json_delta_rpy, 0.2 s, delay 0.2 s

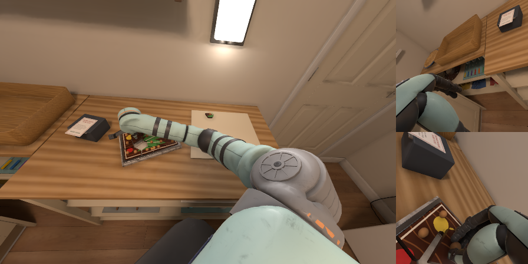R 612 -144 68, 0 0 -100, 97 -25 0, 8, tips 12 28 104, 20 47 105, 5 48 105. L 375 418 302, 0 0 -100, -100 0 0, 81, tips 13 10 103, 18 -89 104, 3 -90 105. Base. Head -42 42. Camera 125 -55 578, 46 -50 -73, -67 -74 9

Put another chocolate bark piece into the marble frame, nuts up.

{"right": {"position": {"x": 0.8, "y": 0.7, "z": -3.8}, "rotation": {"roll": -0.1, "pitch": 0.1, "yaw": -0.5}, "grip": 0.00, "thumb": {"thumb_x": 1.1, "thumb_y": 0.3, "thumb_z": -0.9}, "middle": {"middle_x": 0.3, "middle_y": -1.7, "middle_z": -1.0}}}
